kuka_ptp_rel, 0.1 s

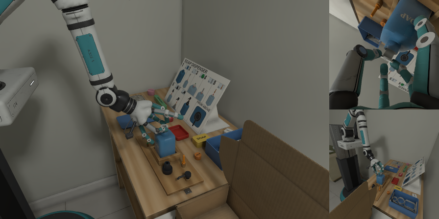R joints 3 43 127 0 -43 -72, 637 -32 169, 79 -5 -61, 24 94 24, 23, tips 0 -22 146, 89 -29 145, 13 18 146, -9 12 143, -89 -29 145. Torso joints 815. Camera 473 -716 633, 20 85 -49, 97 -24 -2

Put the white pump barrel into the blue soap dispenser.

PTP_REL {A1 -0.04, A2 0.59, A3 -0.20, A4 0.04, A5 -0.39, A6 -0.01}
GRIP(21.9)
SET_thumb({thumb_x 0.0, thumb_y -2.6, thumb_z 1.0})
SET_middle({middle_x 1.2, middle_y 3.4, middle_z 1.4})
